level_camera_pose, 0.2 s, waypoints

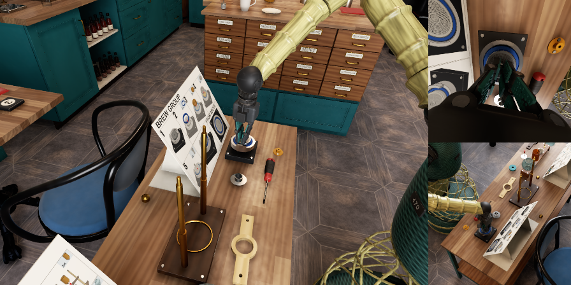R 126 632 824, -1 100 0, 89 1 -45, 10. Camera 718, 2 63 78, 100 -3 0
R532658456499600500589501455010

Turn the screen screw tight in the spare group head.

R531658456499600500580501440020
